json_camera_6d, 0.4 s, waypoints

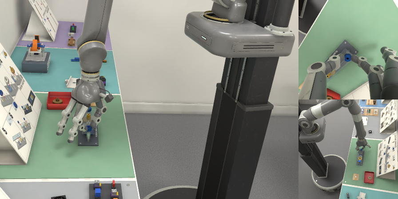R -212 89 1328, -10 90 43, -67 26 -70, 16, tips 0 -22 176, 30 97 175, 0 17 178, -30 98 175. Camera 1502, 10 -90 -43
{"arm": {"position": [-0.212, 0.089, 1.328], "rotation": [0.739, 0.354, -0.573, -0.666, 0.257, -0.700], "gripper": 0.016, "thumb": [0.000, -0.022, 0.176], "index": [0.030, 0.097, 0.175], "middle": [0.000, 0.017, 0.178], "ring": [-0.030, 0.098, 0.175]}}

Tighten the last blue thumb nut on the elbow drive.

{"arm": {"position": [-0.212, 0.088, 1.330], "rotation": [-0.031, 0.427, -0.904, -0.995, -0.103, -0.015], "gripper": 0.001, "thumb": [0.000, -0.011, 0.171], "index": [0.030, 0.094, 0.177], "middle": [0.000, 0.000, 0.171], "ring": [-0.030, 0.097, 0.176]}}
